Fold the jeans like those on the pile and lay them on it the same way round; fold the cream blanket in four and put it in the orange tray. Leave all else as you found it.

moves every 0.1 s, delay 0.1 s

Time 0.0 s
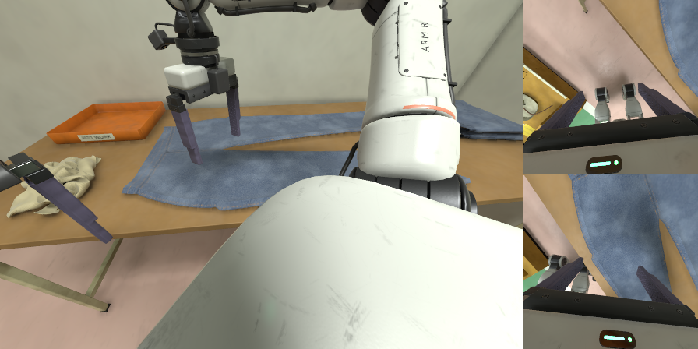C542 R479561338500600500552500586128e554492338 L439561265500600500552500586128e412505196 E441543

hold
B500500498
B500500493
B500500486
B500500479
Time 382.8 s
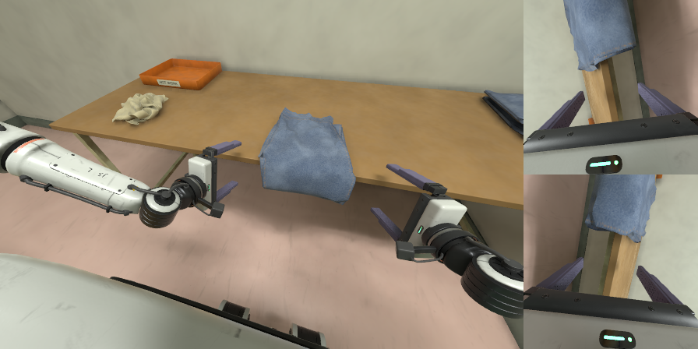C548 R590600323499535594501406535128e639545212 L486600348544535583485594469128e394534298 E515548

R497505502516498499500 L503504501515502494500
R495503503518500500500 L504503500516501491500e505539500
R493502503518500501500 L505503500516500491500e504542498
R492501502517500500500 L505502499514500492500e508536499
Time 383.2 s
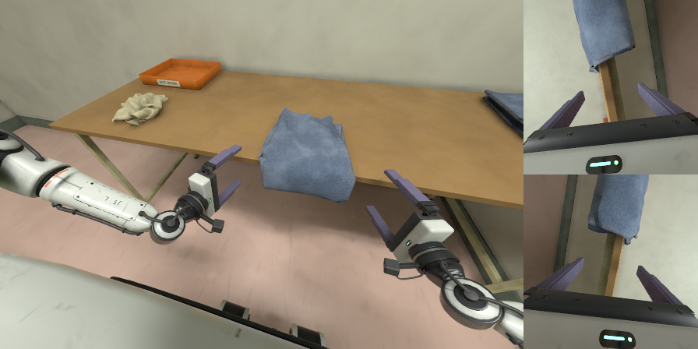C548 R589602324498514599500401514128e638551214 L487602349547513587493599488128e395545298 E515548

R492501502515500500500 L506501498512500493500e509529500
R494500502511500500500 L504501499510500494500e508523499
R496500501508500500500 L503501499507500496500e506517499
R498500500 L502501499504500498500
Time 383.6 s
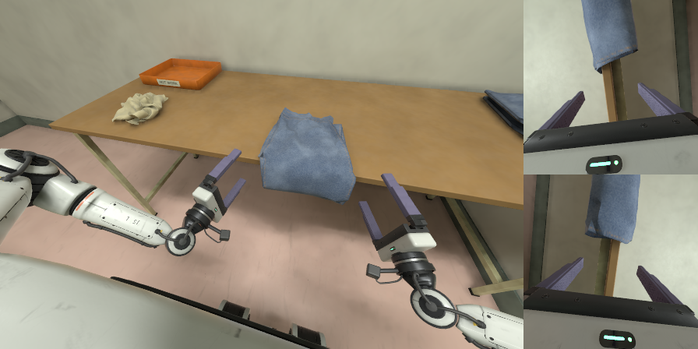C548 R586602325498492600500400492128e635561222 L489602348547492588504600507128e399559298 E515548

R499501500501500500500
hold
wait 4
R500500501
hold
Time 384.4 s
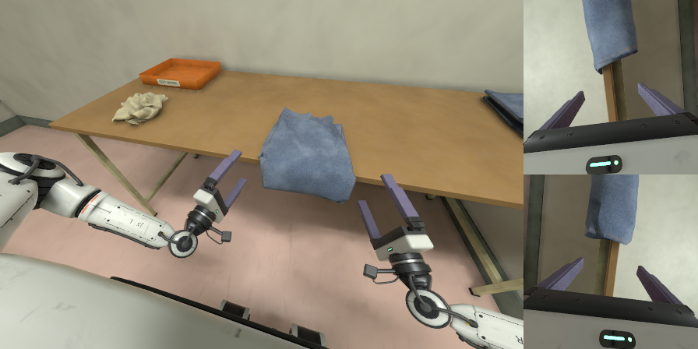C548 R585602325498491600500400491128e634561222 L489602348547491588504600508128e400560298 E515548

hold
hold
R493500502 L508500499e502506499
R484500504 L516500497e506512499
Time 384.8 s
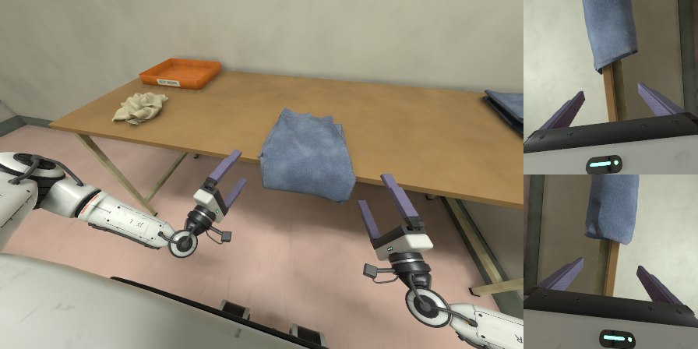C548 R584602325498491600500400491128e634562223 L490602348547491588504600508128e400561298 E515548

R476500506 L524500494
R471500507 L530500493
R469500508 L533500492
R468500508 L533499492
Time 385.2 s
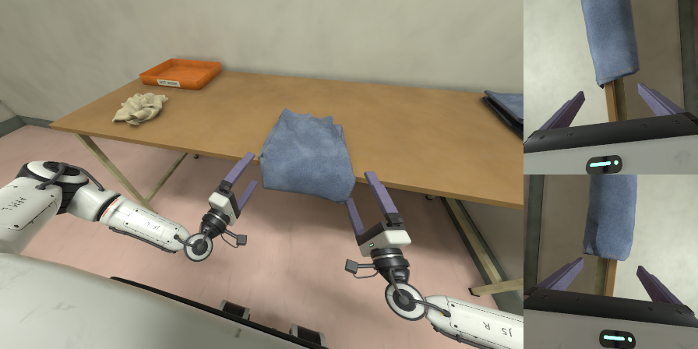C548 R572602328498491600500400491128e630568230 L503602345547491588504600508128e409568300 E515548

R468499508e485513523 L532500493e528512509
R468499508 L532500493e528510509
R471500508 L530499493e526510506
R474500506 L526499494e523509504
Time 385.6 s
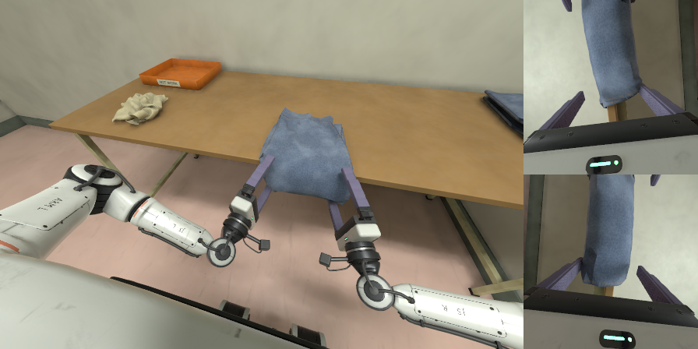C548 R559602332498491600500400491128e622574240 L516602342547491588504600508128e421573303 E515548

R480500505 L520500495
R486500504 L515500496
R493500502 L508500498
R497500500 L503500499
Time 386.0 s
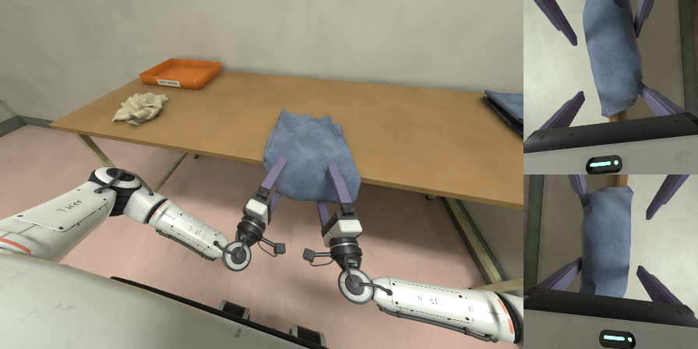C548 R552602334498491600500400491128e618577244 L523602340547491588504600508128e427576304 E515548

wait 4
L500499501
hold
hold
hold
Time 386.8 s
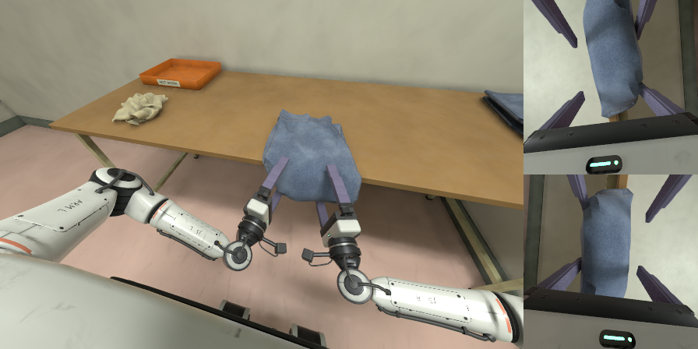C548 R552602333498491600500400491128e618577244 L523602340547491588504600508128e427576304 E515548

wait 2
L499502500501500499500
L498504499502500498500
L497507499504500498500
L496508499505500498500
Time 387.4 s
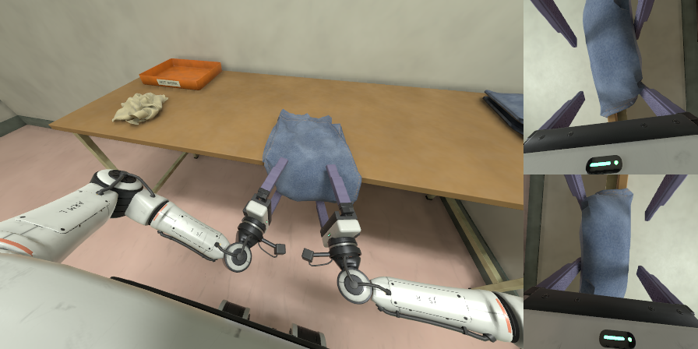C548 R552602333498491600500400491128e618577244 L522603340547487587506599511128e427577303 E515548

L496509499504500498500
L497507499504500498500
L498506499503500498500
L498504499502500498500
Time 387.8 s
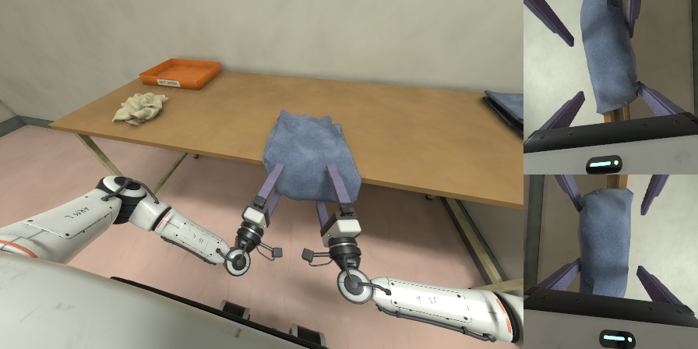C548 R552602333498491600500400491128e618577244 L521606340547480586509598517128e428580301 E515548

hold
hold
hold
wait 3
R501500500 L500503500502500499500
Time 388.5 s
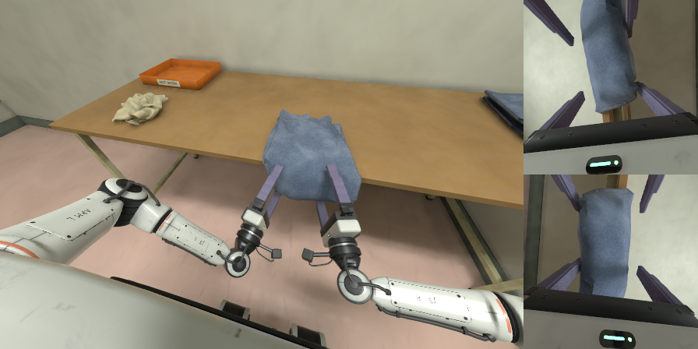C548 R552602333498491600500400491128e618577244 L520607340546479586510598518128e428581301 E515548

L501505500503501499500
R502500500 L502506500504500498500
L504504500505500497500
R501500500501500500500 L509501502506500497500
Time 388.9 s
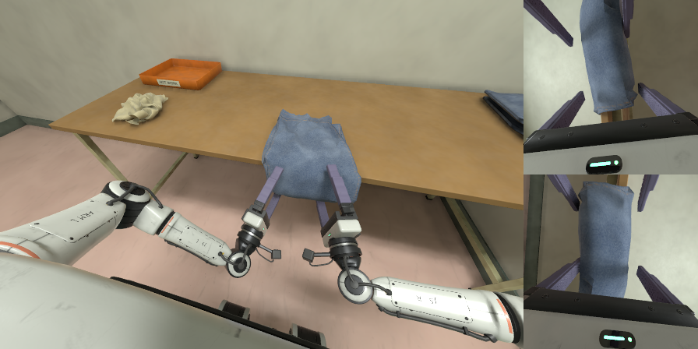C548 R553602333498491600500400491128e619577243 L521609340546474585513596523128e431584300 E515548

R500499500 L512498505505500497500
R500499500502500500500 L510494504503500498500
R500497499503500500500 L505491501502500499500e505497504
R500497498503500500500 L501488498e500494505
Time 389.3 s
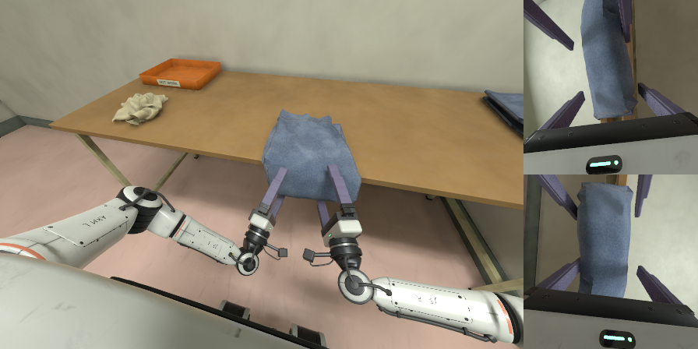C548 R553601333498489599500401489128e618577243 L525607341545466583516594529128e436585300 E515548

R500495498504500500500 L499486495e496493504
R499494496504500500500 L497488492
R499494494503500500500 L497490489499500500500
R498494492503500501500 L496492486
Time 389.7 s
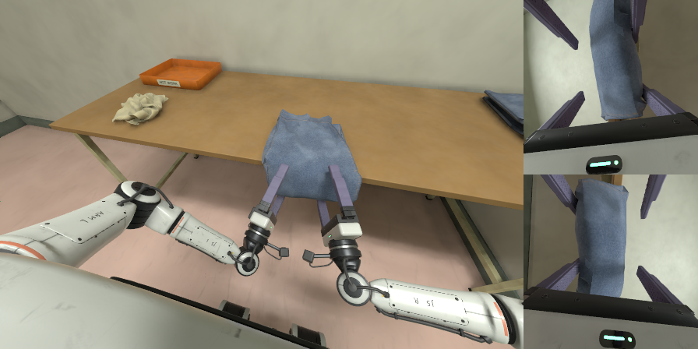C548 R553599332498484599500401484128e618578243 L524602339545466583516594530128e434583301 E515548

R497493490503500500500 L495491485500500501500
R497493490503500500500 L496491487499500501500
R498492491504500500500 L497489489
R497491491504500500500 L496488491499500500500
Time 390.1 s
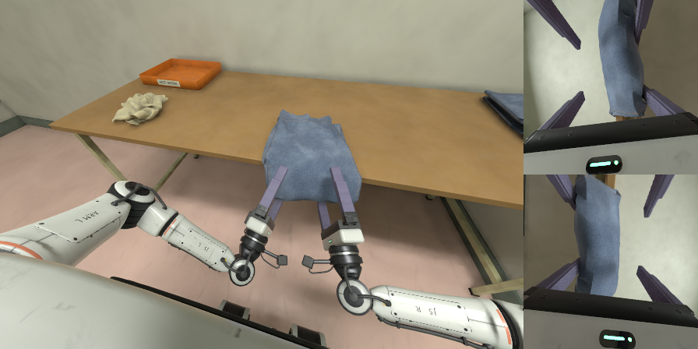C548 R551596328498479598500402479128e618579241 L523598333545469583515595528128e431582301 E515548

R497489490504500500495 L496487492499500501495
R498489493 L498486495498500501500e496493505
R499489497502500500486e502496503 L500486498498500501486e497492506
R501489501 L501488502498500501500e497492505
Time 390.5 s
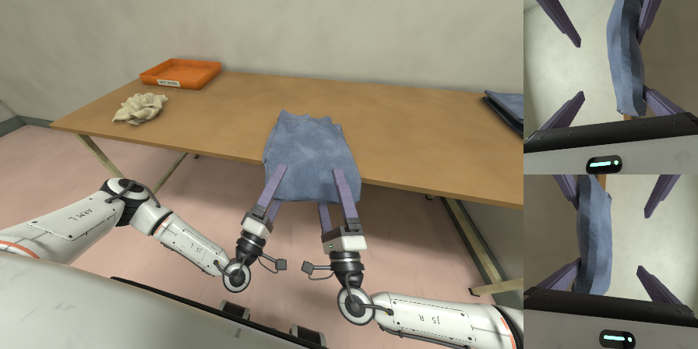C548 R550592325498476597500403476128e619579241 L521593330546471584514596525128e429580302 E515548

R502490503501500500487 L501489505499500501482
R502493503 L502491506499500500500
R502495503 L502493505499500500500
R502497502 L501496503
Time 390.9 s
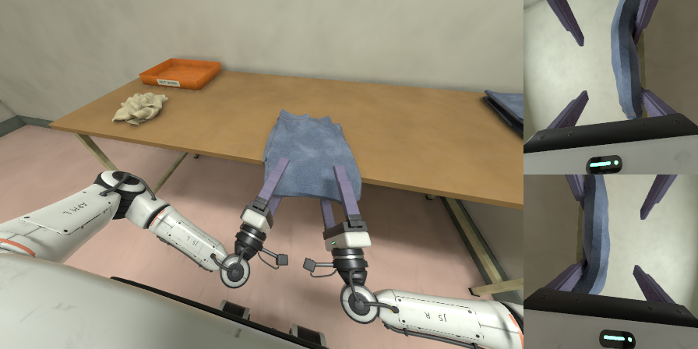C548 R551588325497474597500403474110e620577242 L522588332546474585513597523110e428577304 E515548

R501498501
hold
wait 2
R501500501500500500496 L501500501500500500496
R503500503500500500490 L502500503500500500490
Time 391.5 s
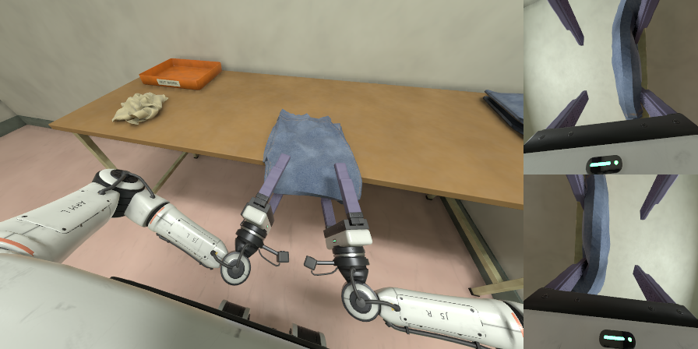C548 R551588326498474597500403474110e620576242 L522587332546474585512597522110e428577304 E515548

R504500504499500500500 L502500505
R504500505499500500492 L502500506499500501484
R504500505 L503500506
R505500505499500500494 L503499506499500500494
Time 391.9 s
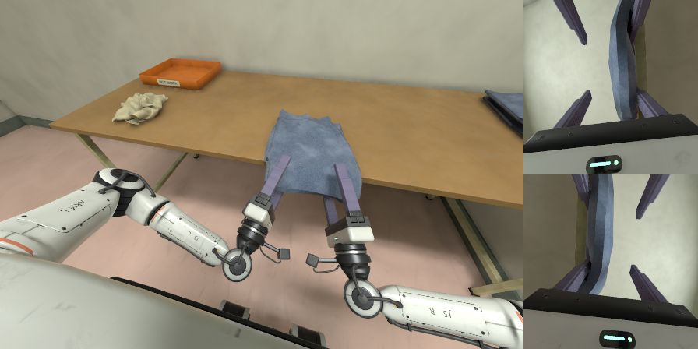C548 R553588328497475597501403475094e621575241 L523588334546476585511597521094e428576304 E515548

R504499505 L503499506499500500500
R504499505499500499491 L503499506499500501491
R504499506499501499500 L503500506499500501500
R504499506498501500487 L503499506499500501487
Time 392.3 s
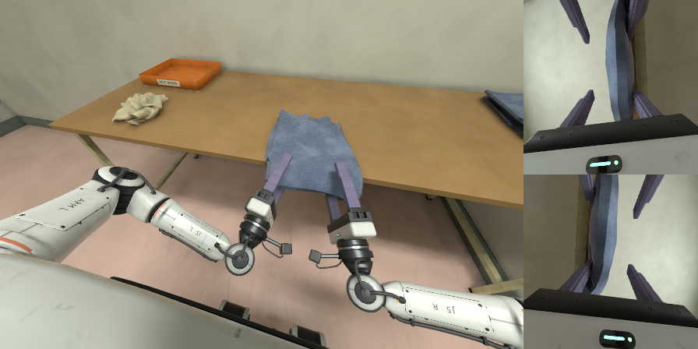C548 R555588330497477597500403477079e622574241 L525587337547477586511597520079e428575305 E515548

R503499506498500500500 L503499505498500501500
R503498505498500500489 L502498505498500501489
R503498505498500500500 L502498505498500501500
R503498505498500500495 L502498505498500501495
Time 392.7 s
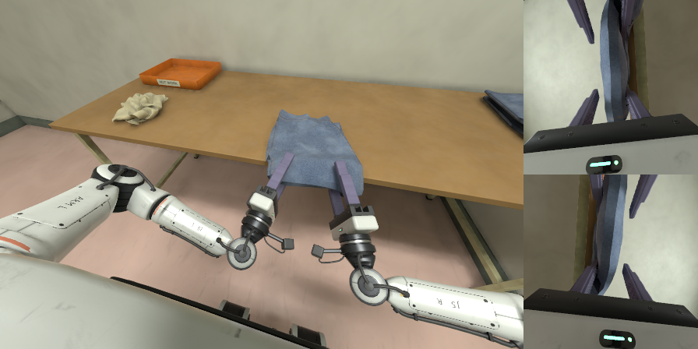C548 R556587332498480598501402480055e623572241 L526587339547480586509598517055e428574306 E515548

R502498504 L502499504
R502499503499500500500 L501499503499500501500
Le501495503
hold
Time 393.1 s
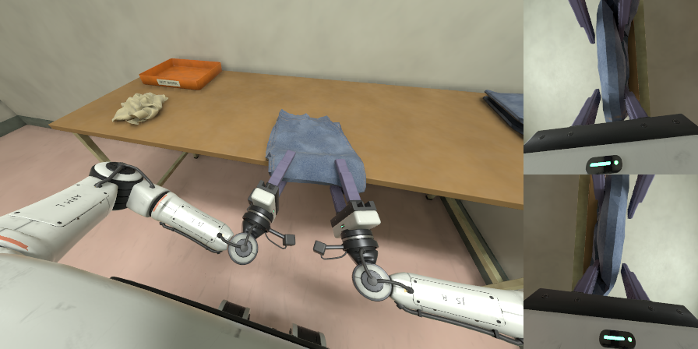C548 R557587333497483598501402483050e624571241 L527586341547483586508598515050e428572306 E515548

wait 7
L500500500500500500487
hold
hold
hold
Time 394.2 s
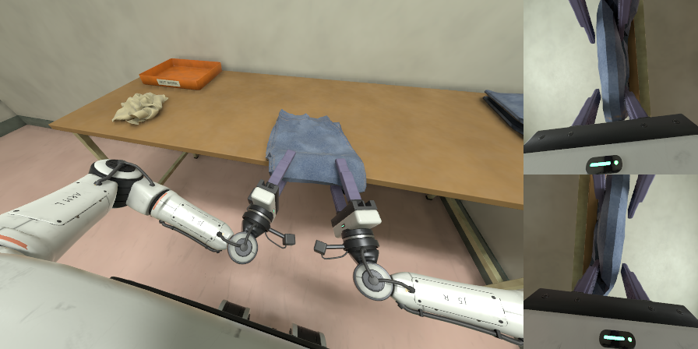C548 R557587333497483598501402483050e624571241 L527586341547483586508599515050e428572307 E515548

hold
hold
L500500500500500500490
L500500500500500500490
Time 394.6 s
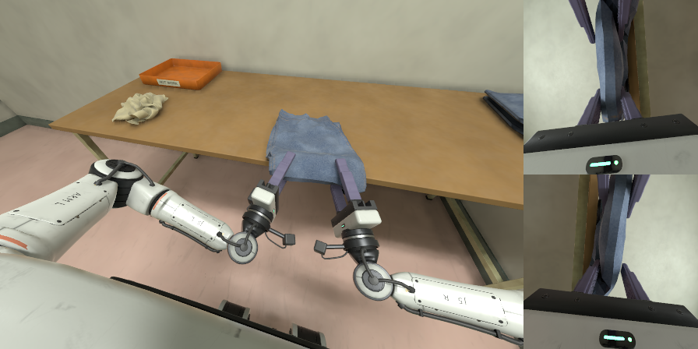C548 R557587333497483598501402483050e624571241 L527586341547483586508599515030e428572307 E515548

L500500500500500500497
hold
L500500501500500500490
L500500501500500500490
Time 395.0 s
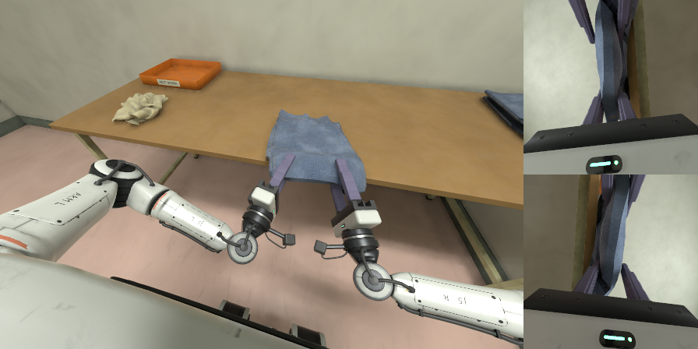C548 R557587333497483598501402483050e624571241 L527586341547483586508599515018e428572307 E515548

L500499500500500500494
hold
hold
L499500501500500500492
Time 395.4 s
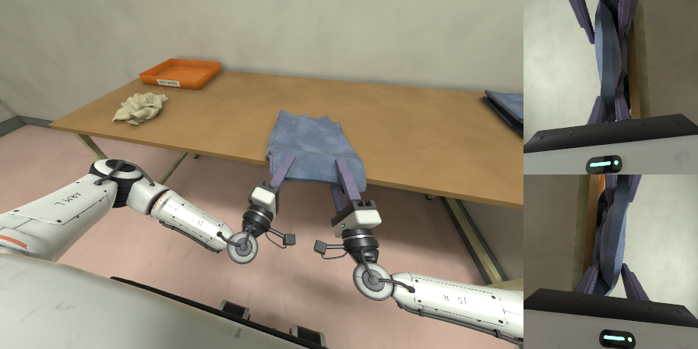C548 R557587333497483598501402483050e624571241 L527586341547483586508599515016e428572307 E515548

L499500501500500500492
L500500500500500499493
R501500501 L500500500500500499493
L500500500500500500493
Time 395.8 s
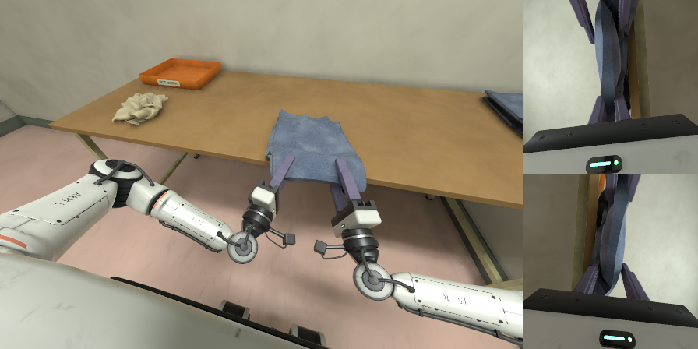C548 R556587333497483598501402483050e624571241 L527586341547483586509599515014e428572307 E515548

hold
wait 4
R501500503
R501500505499501499500
R501499508498501499500
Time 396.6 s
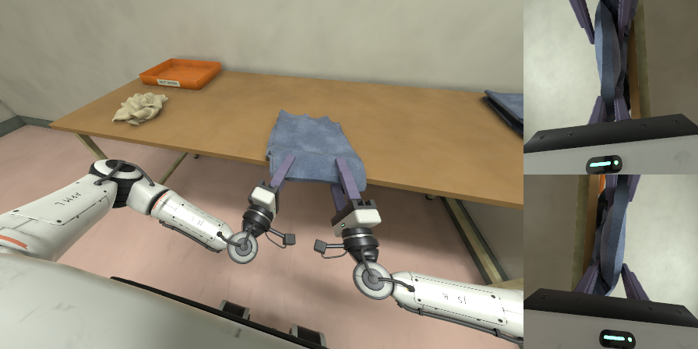C548 R557586334497483599500401483050e623571242 L527586341547483586508599515014e428572307 E515548

R500499510498500500500
R501500511498500500500
R501501511498500500500e499495507
R501500510498500500500
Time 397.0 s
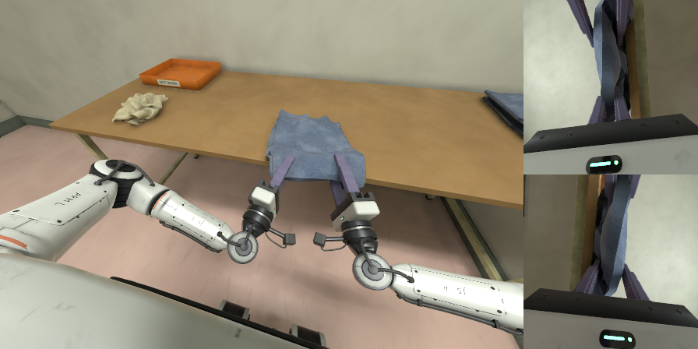C548 R557586338497486599500401486050e623569244 L527586341547483587508599515014e428572307 E515548

R500499509
R500498509498500500500
R501499509
R501499507
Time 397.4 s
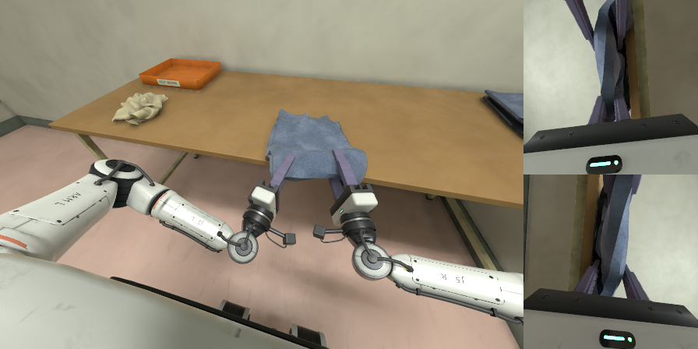C548 R557585342497489599501401489050e623568245 L527586341547483587509599515014e429572307 E515548

R500499505
R500499502499500500500
hold
hold
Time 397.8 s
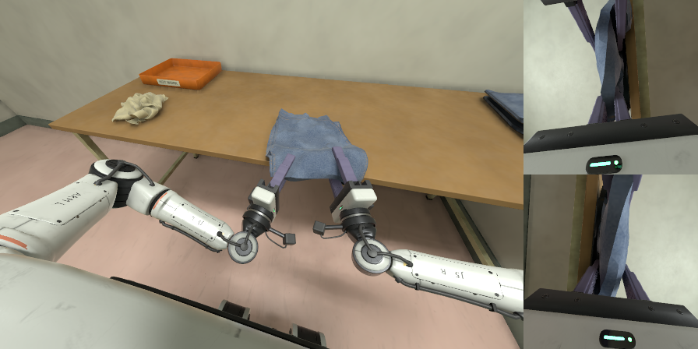C548 R557585343497490599501400490050e623567245 L527586341547483586509599515014e428572307 E515548

R500500501
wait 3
R502499500501501499500
R505499500500502499503
R507499499500502500500
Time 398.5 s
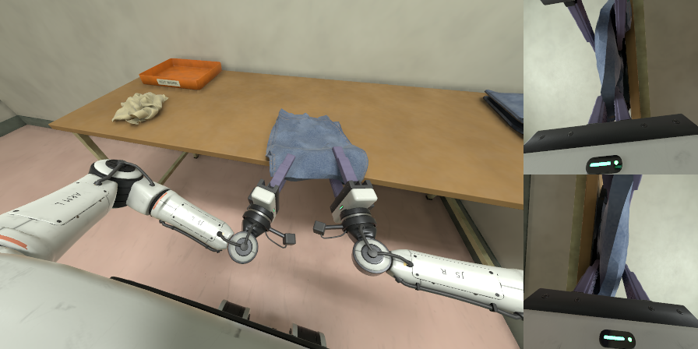C548 R557585343498490599500400490050e623567245 L527586341547483586509599515014e428572307 E515548

R509498499500502500504
R509498499500502500500
R510497499500502500500
R510497498500502500500
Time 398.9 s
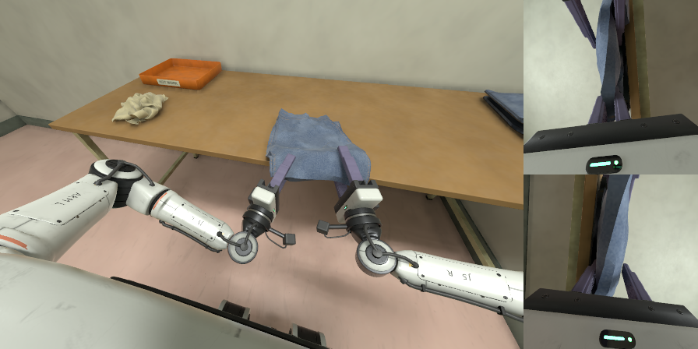C548 R561584342501491600500400491055e624566243 L527586341547483586509599515014e428572307 E515548

R510497498500502500503
R510498499500503500500
R509498499e502495499
R509498498500502500500
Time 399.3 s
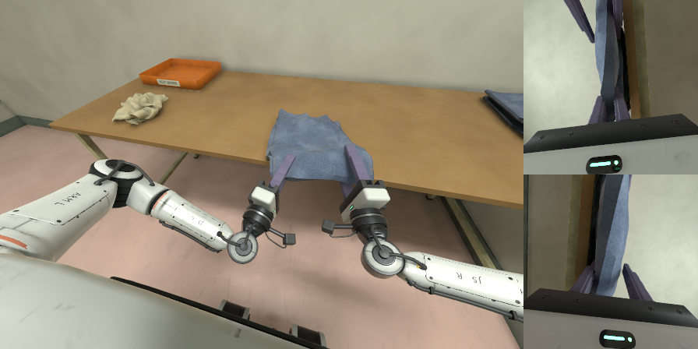C548 R565584341504491600500400491058e626565242 L527586341547483586509599515014e428572307 E515548

R509498499500502499500 L499500500
R506499499500502499500
R504499499500501500503
hold
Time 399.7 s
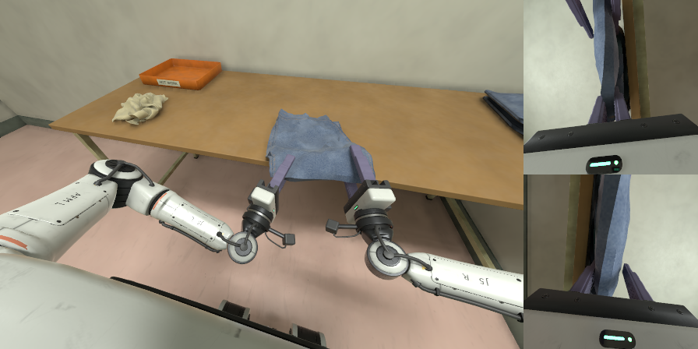C548 R568583341506491599499400491058e627564241 L527587341547483586509599515014e428572307 E515548

hold
hold
hold
hold
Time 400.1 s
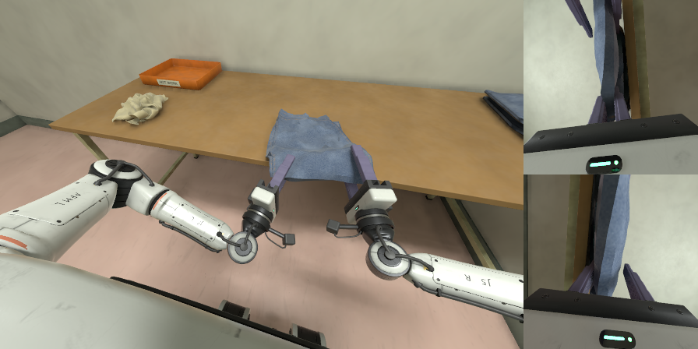C548 R568583341506491599500400491061e627564241 L527587341547483586509599515014e428572307 E515548

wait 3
R501499501498501500500
R501499501496501500506
R501498502494500500500
R501499503493500500511
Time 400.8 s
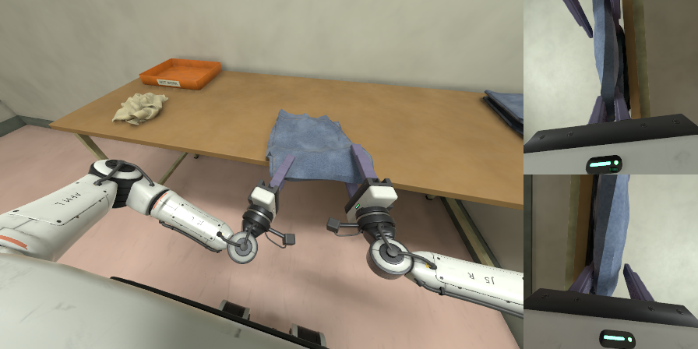C548 R568583341506496600500400496061e627564241 L527586341547483586509599515014e428572307 E515548

R501500503493500500500
R501501504493500500503
R501500505493500500500
R501500506494500500500
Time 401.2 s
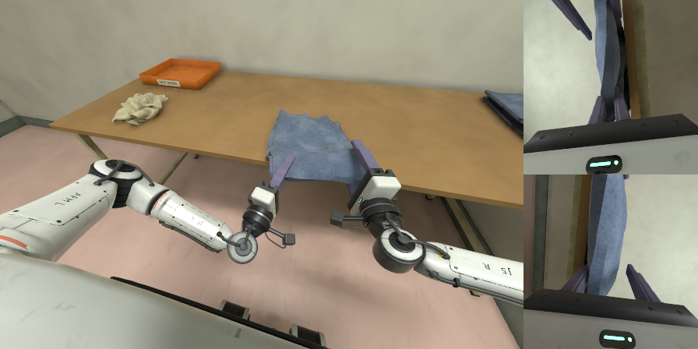C548 R568583343506508599500400508076e628559241 L527587341547483586508599515014e428572307 E515548

R502500508496501501500
R503501510497501500500
R504500512498501500500
R504500512
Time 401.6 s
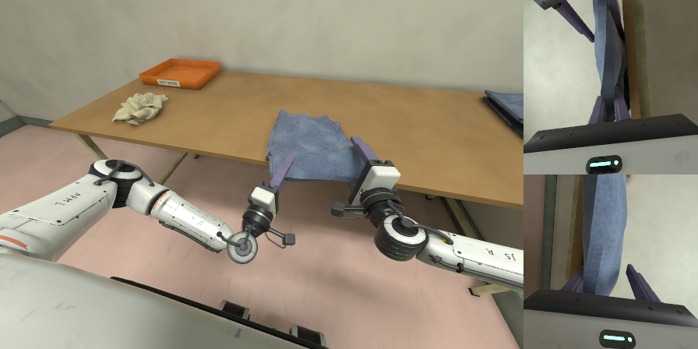C548 R570584347508513599501401513076e628557244 L527587341547483586508599515014e428572307 E515548

R503500510499500500500
R502500508
hold
R500500501
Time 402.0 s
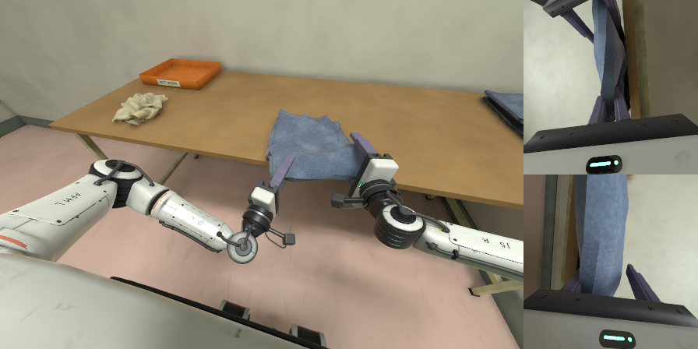C548 R571584350508514599501401514076e627557245 L527587341547483586508599515014e428572307 E515548

hold
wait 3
R500500497
R500499494500500500495
R499498492e502497498
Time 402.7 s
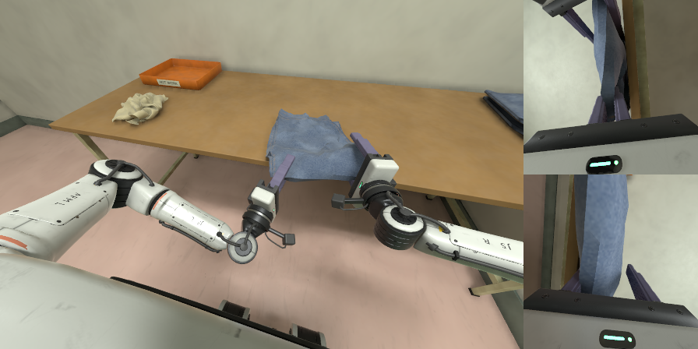C548 R571584349507514599501401514076e628557244 L527587341547483586508599515014e428572307 E515548

R499498492e501497499
R500499495
hold
hold
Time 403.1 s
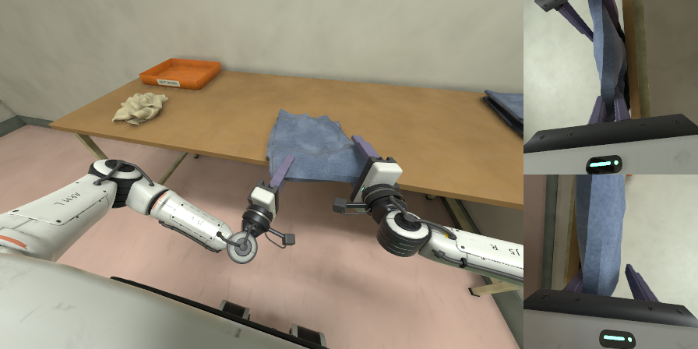C548 R570583347508514599501401514071e629556243 L527586341547483586508599515014e428572307 E515548

R500500500500500500486
hold
R500500500500500500485
hold
